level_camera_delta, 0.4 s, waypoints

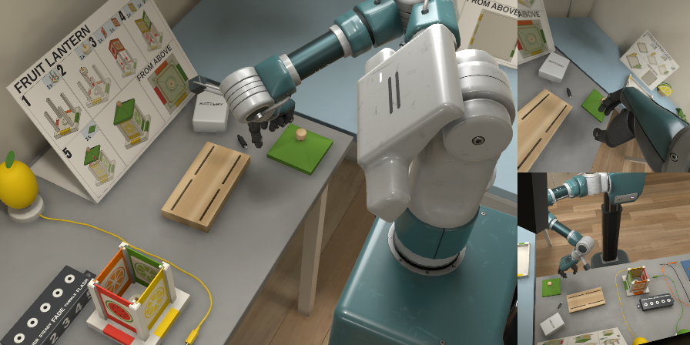R 5 925 888, 1 100 0, 39 0 92, 34, tips 15 23 125, 23 71 126, 6 72 126, -10 40 66, -22 39 60. Base. Camera 1092, 0 76 65, 100 0 0

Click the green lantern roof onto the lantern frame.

R561512577500495501501t500500500i500500500m500499500r500501500l500500500 B500500500
